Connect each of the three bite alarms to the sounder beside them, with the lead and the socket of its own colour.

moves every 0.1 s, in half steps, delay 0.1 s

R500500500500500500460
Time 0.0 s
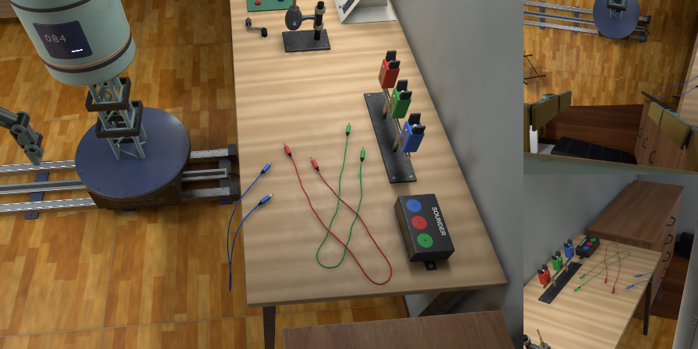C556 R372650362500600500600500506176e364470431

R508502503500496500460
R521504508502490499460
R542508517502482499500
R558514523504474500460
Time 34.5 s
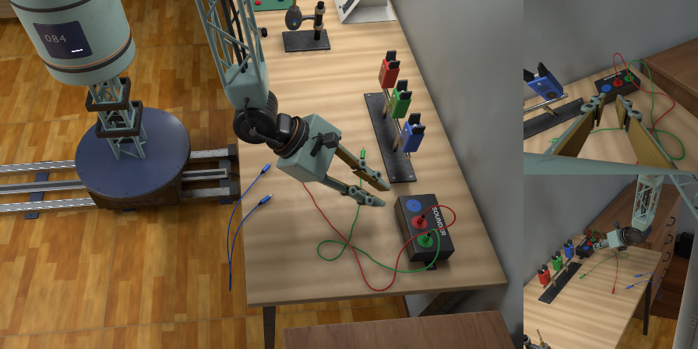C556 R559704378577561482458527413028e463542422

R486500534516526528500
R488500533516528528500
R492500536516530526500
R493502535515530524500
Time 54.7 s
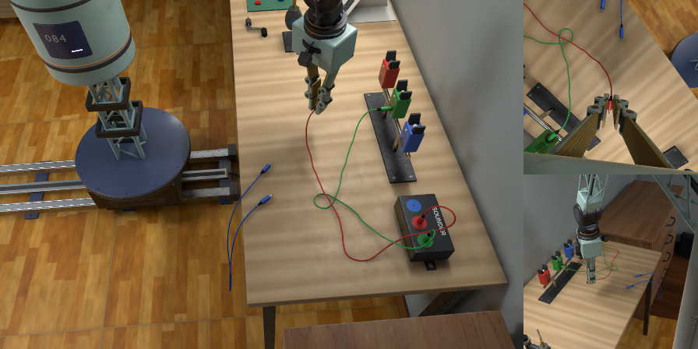C556 R532699443503600503432500573010e475513466

R524492531501536497500
R528492534501536497500
R530494535501536497500
R534496540503534497500
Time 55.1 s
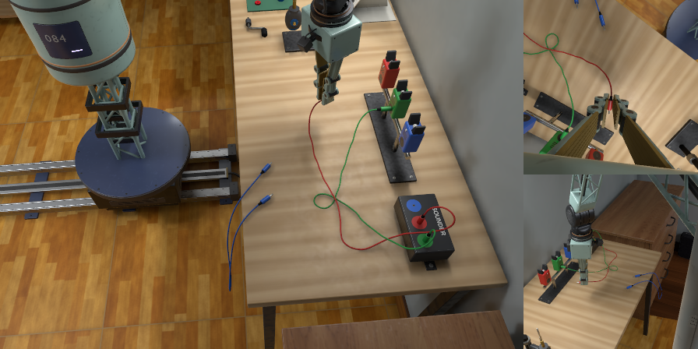C556 R538697449506600502455501589010e477511471

R536498543502534495500
R537498545502534495500
R536498543502532495500
R529498533503526497500
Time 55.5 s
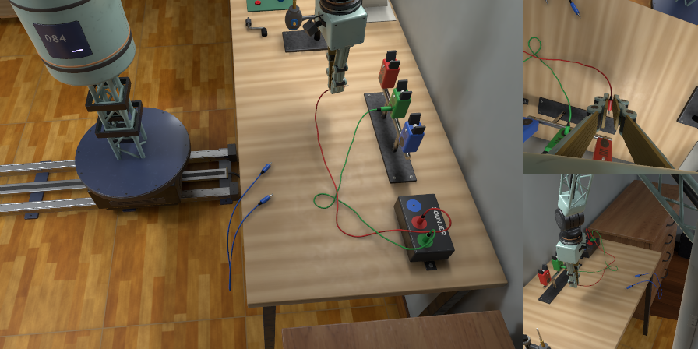C556 R545696459509600501480501598010e480511478

R521500524503518497500
R513500514503512497500
hold
R501500502
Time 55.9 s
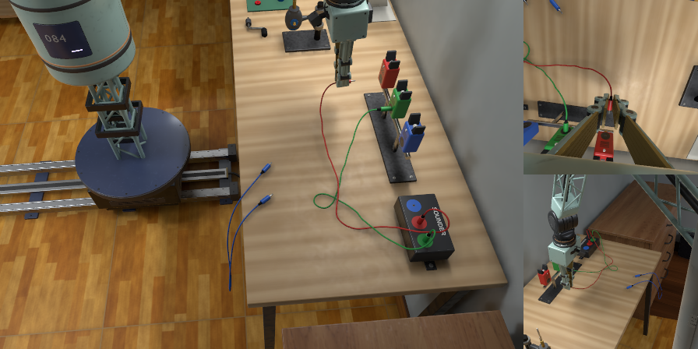C556 R549696463511599501492500600010e482512482

hold
hold
hold
R513500501
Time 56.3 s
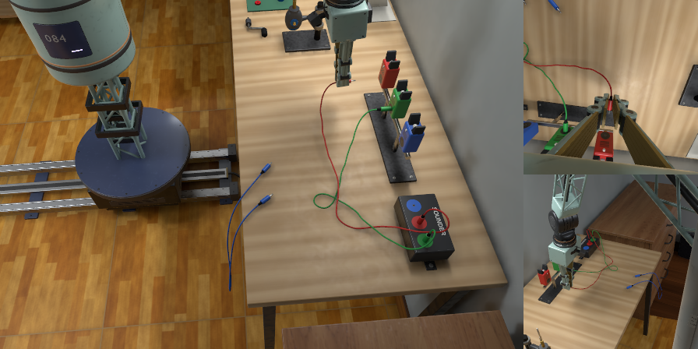C556 R549696463511599501492500600010e481512482

R529498503499502503500
R547500504
R559500505
R556502504
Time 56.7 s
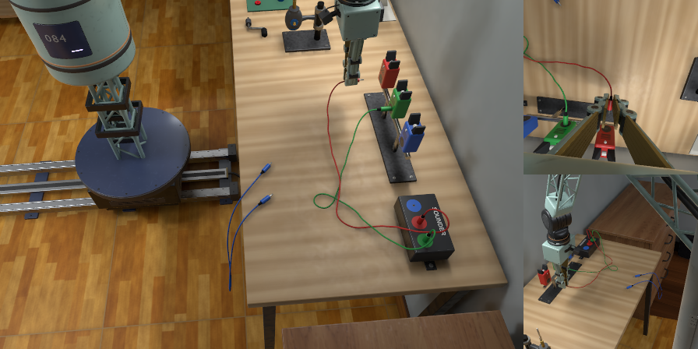C556 R557696464509600501493500600010e484514483

R546500502
R531498502
R520500502
R516502502
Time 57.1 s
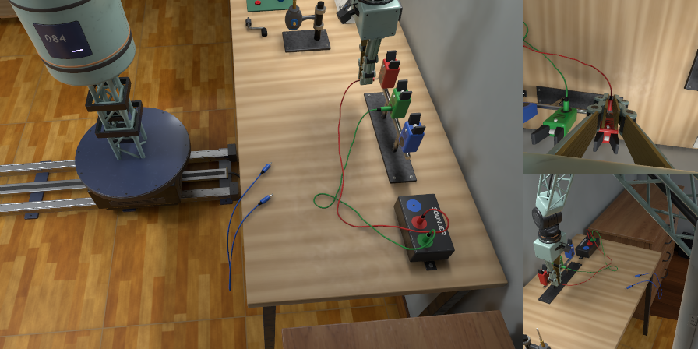C556 R566696465509600501493500600010e487519485

R513500501
R509500501
hold
hold
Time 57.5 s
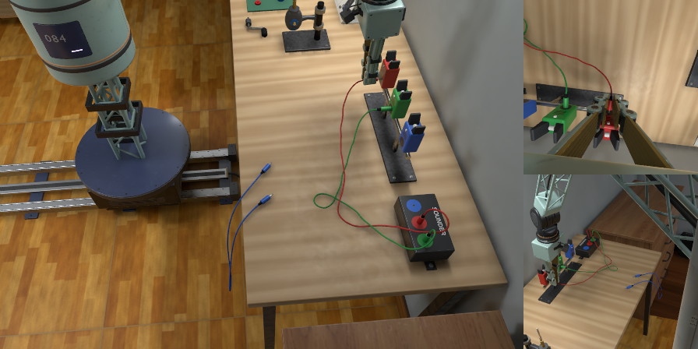C556 R568696465510600501493500600010e488521485

hold
R509500501499500498500
R515500500501500497500
R518500501
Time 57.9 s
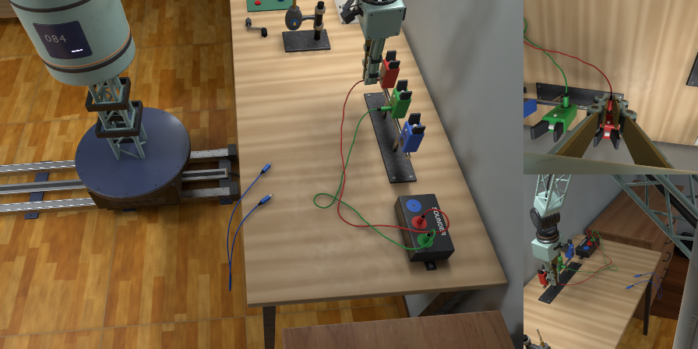C556 R569696465510599501493500600010e488521485

R520500500500500496500
R516500502
hold
hold
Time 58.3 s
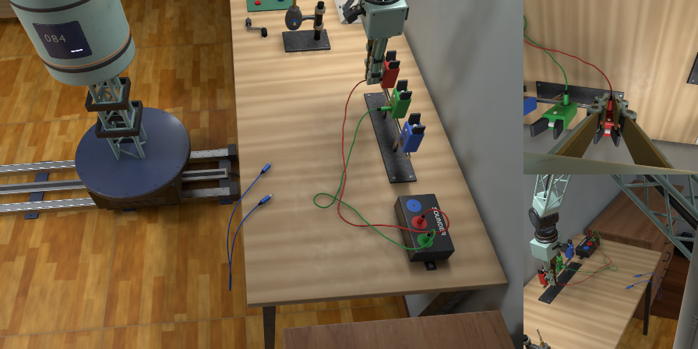C556 R570696465510599500494500600010e489522486

R515500500
R520500500499500494500
hold
hold
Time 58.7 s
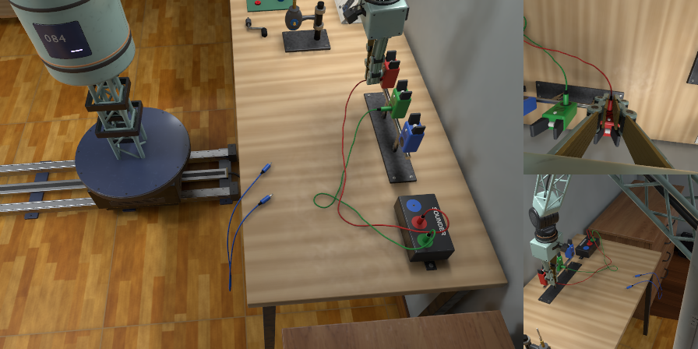C556 R570696465510599500493500600010e489522485

hold
hold
hold
R513500501500500496500
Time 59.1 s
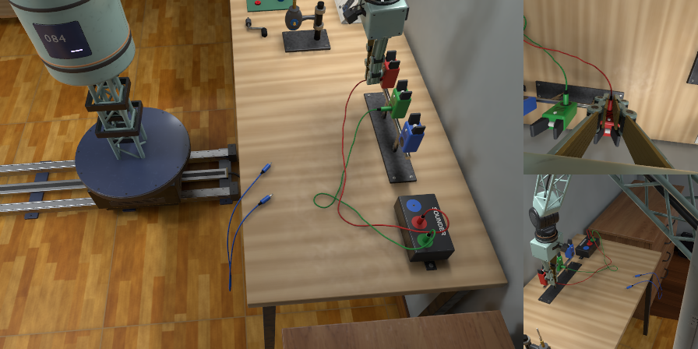C556 R570696465510599501493500600010e489522485

R509500501501500497500
R502500499
R498500501500500500500
R498500501
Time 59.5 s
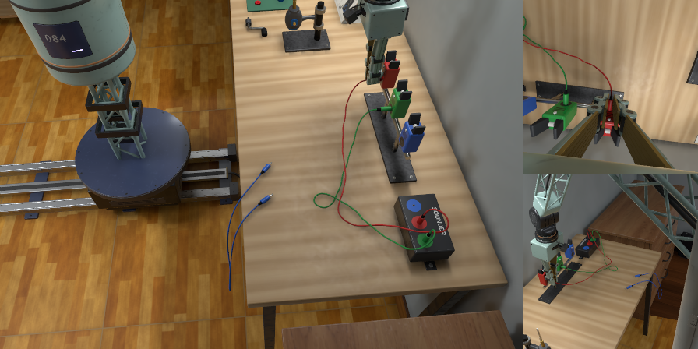C556 R570696465511599501493500600010e489521485

hold
R498500501
hold
R498500501499500503517
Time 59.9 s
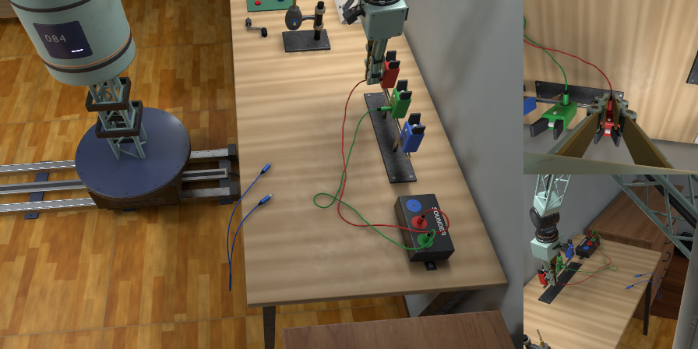C556 R570696465511599501493499600010e489521485

hold
hold
hold
hold
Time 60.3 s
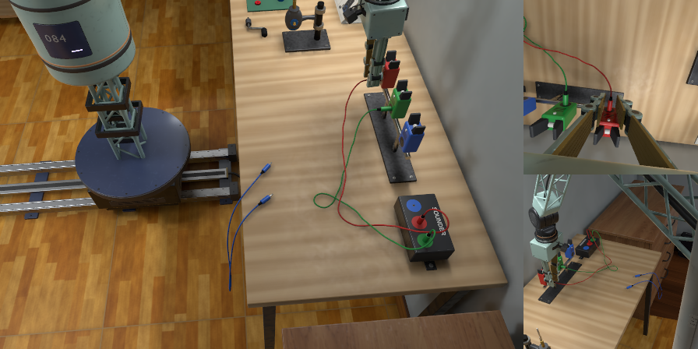C556 R569696465510600501493500600028e489521485

hold
R497496499
R493484499
R485470496500498500500
R469460483500494500500
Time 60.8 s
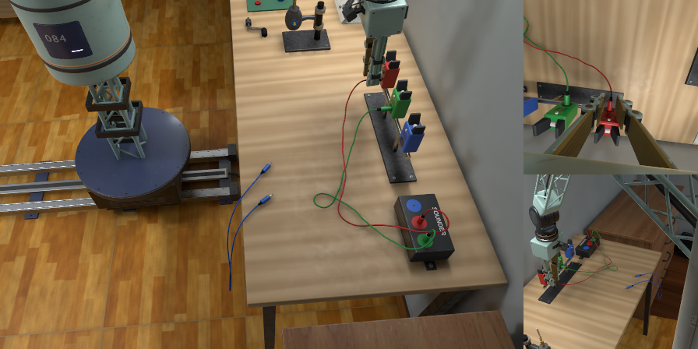C556 R569694465510600501493500600028e488520485

R452462464501492502500
R438476442501486502500
R432496427502482504500
R429504422502480504500
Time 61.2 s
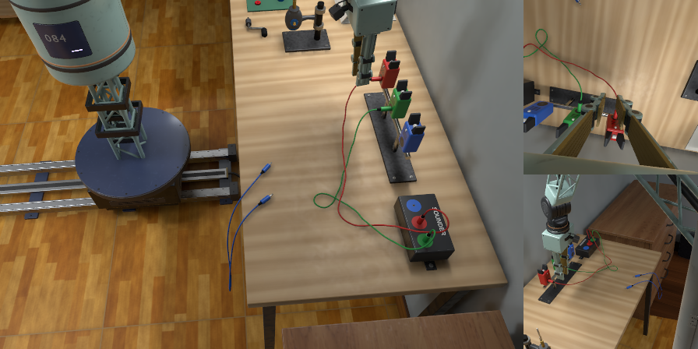C556 R557688456510599501485500599028e481512481

R429504422502482504500
R429506422499482503500
R428510420499482503500
R429512422499482503500
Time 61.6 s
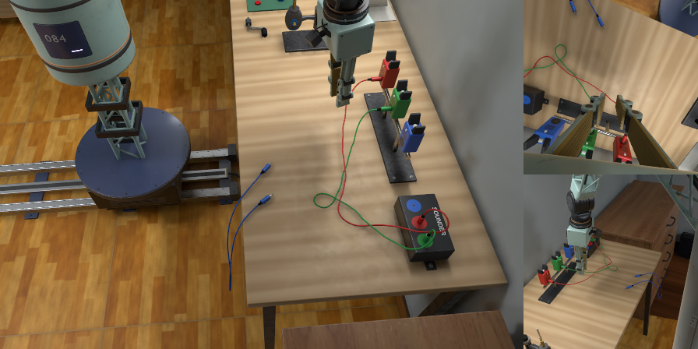C556 R542689438509600503471499596028e474509468

R427514422499482503500
R428520424499482503500
R430524423499484503500
R430528423501484502500
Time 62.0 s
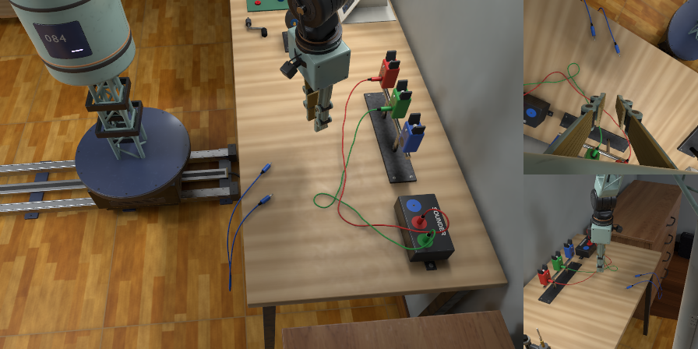C556 R527693421508600505458499591028e467509454

R431532425501484502500
R431534425498484501500
R433536426498484501500
R433538426498484501500
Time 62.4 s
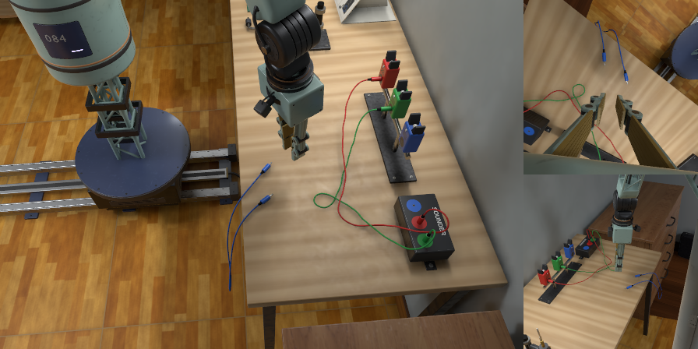C556 R512699405507599507447498585028e460514440

R436540427497486499500
R438536433497486499500
R441532438497488499500
R455526452497490499500
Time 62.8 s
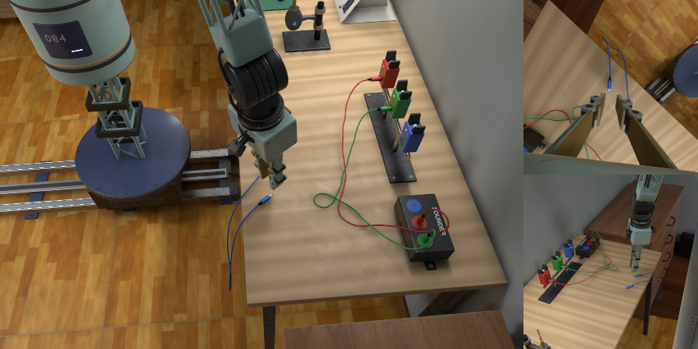C556 R499708390508599508437499578028e453520426

R471516469496494500500
R487508486496496502500
R496504495
hold
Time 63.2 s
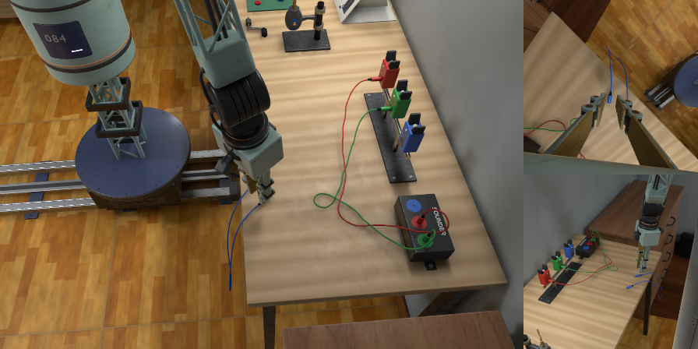C556 R493711384508599508434500575028e449523419

hold
hold
R502514499
R503528501
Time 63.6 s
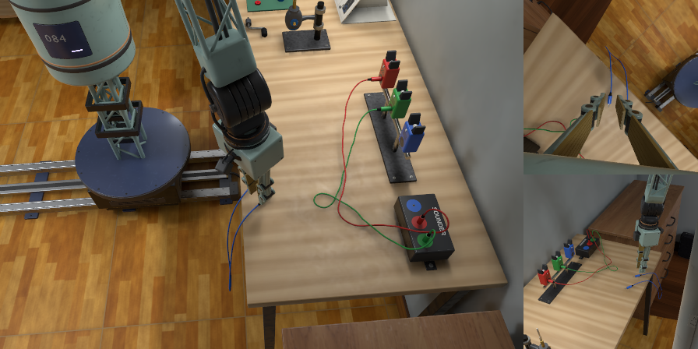C556 R493711384508599507434500575028e449523420

R503540501
R503540503
R503534503
R501526502
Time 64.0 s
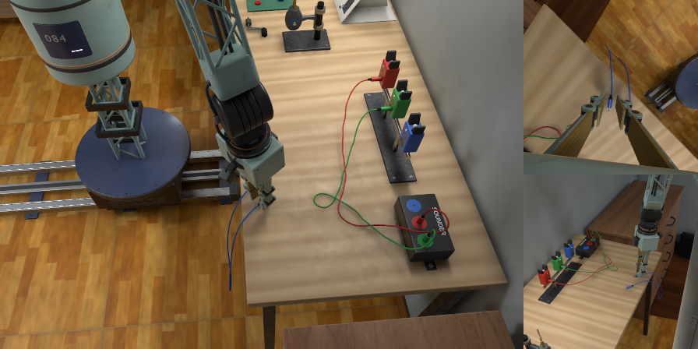C556 R494719384507599507434499575028e451529418

R500512500
R500508500
hold
hold
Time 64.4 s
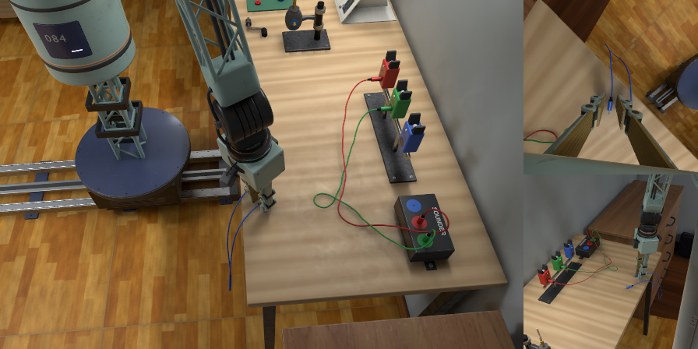C556 R494722384507599507434500575028e452532417

R501502502500498500472
hold
hold
R500502500
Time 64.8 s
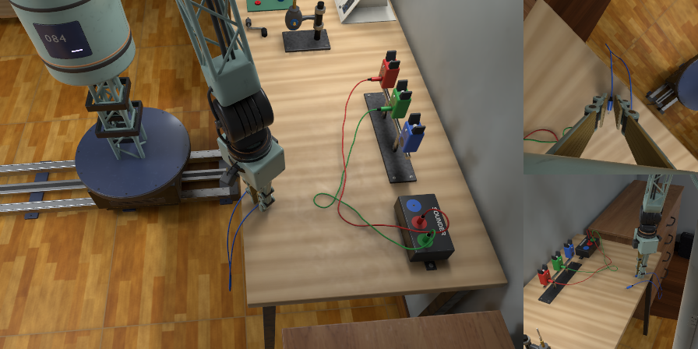C556 R494722384507600507433500575012e453532417

hold
hold
R500498500
R497484499
R499464498
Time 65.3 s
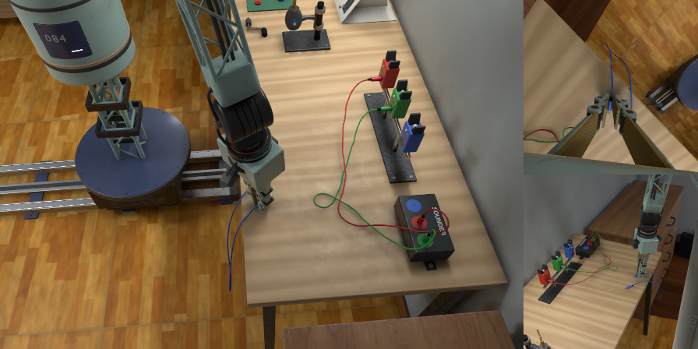C556 R494722384508599507433500575010e453532417

R505444496495494498500
R512434493490484498500
R522444495486476497500
R531460495481472497500
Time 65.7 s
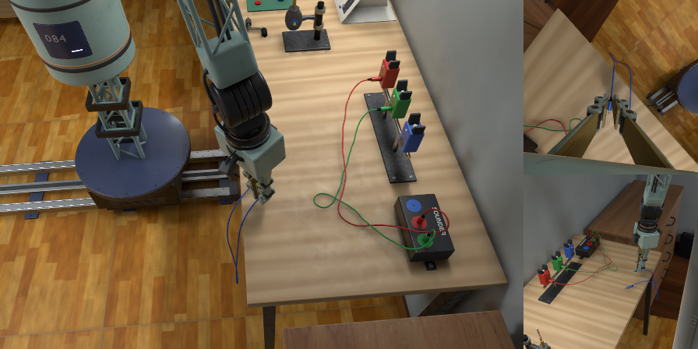C556 R495712383509600503430504571010e450523421

R536472493479470496500
R536472493479468496500
R537472495478468494500
R537472495479470492500
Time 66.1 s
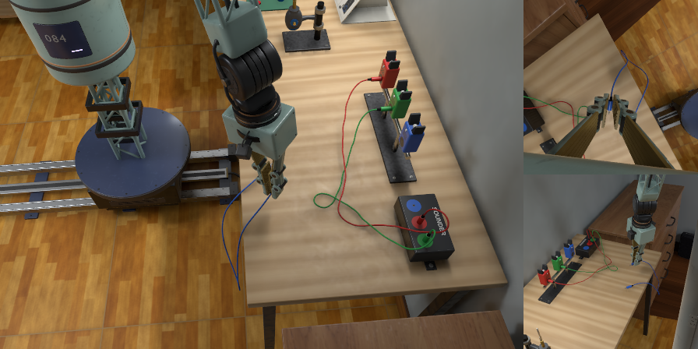C556 R502704382512599492416515552010e452516428

R537470495479470492500
R537472495480468493500
R539470494480468493500
R537470495481470491500
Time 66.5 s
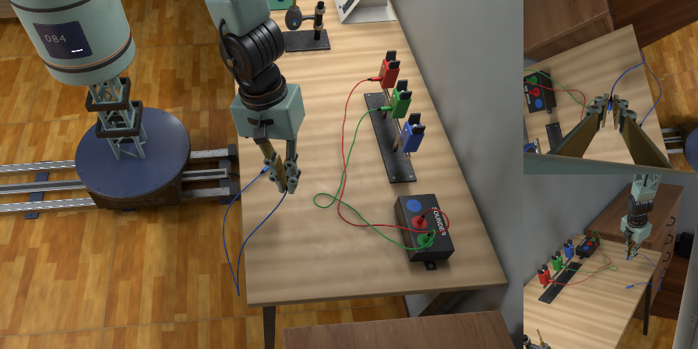C556 R510698381521596481407526527010e453512434

R540470496481470491500
R540472498481470491500
R540474496481468491500
R541474495480468489500
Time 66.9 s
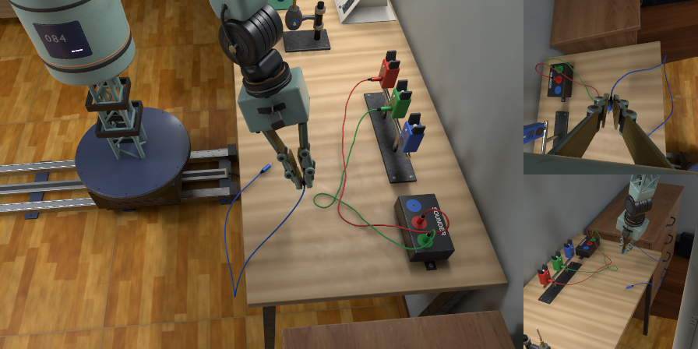C556 R519691380531591473406533501010e453508437

R541476495481468486500
R541478495481468486500
R541482495481470486500
R543484494481470486500
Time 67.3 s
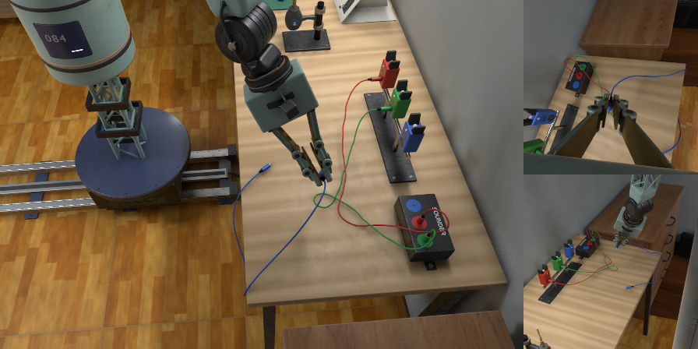C556 R528686379545584470411538474010e452508437

R543486494481468486500
R543486494483468486500
R543488494482470484500
R545494494482470484500
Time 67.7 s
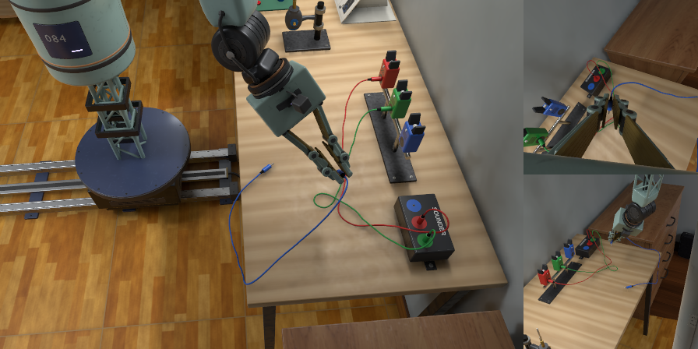C556 R537682378559575471424540449010e453511435

R545498494482470484500
R543498493483470481500
R543500493483470481500
R544504492482470479500
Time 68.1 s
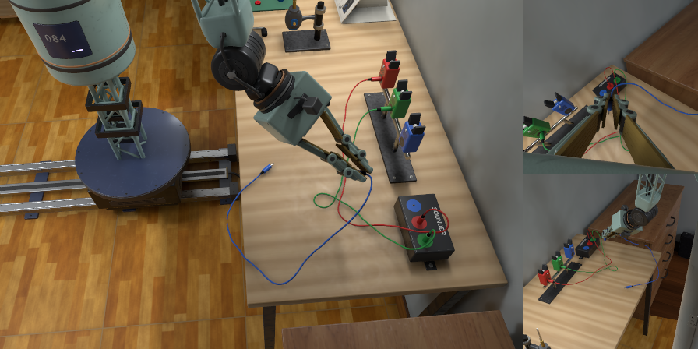C556 R547681377572565476441539429010e453517429

R543508494482470479500
R543508493482470477500
R543510493483470477500
R543512493483472477500
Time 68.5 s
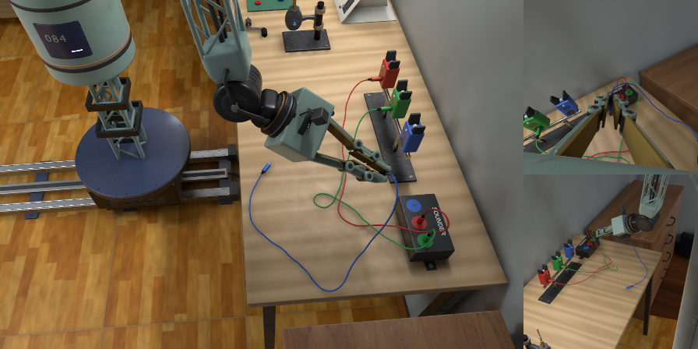C556 R557682376584552485464534413010e454529421

R543514493483474477500
R539512494481474476500
R539512494481474476500
R538512492483476475500
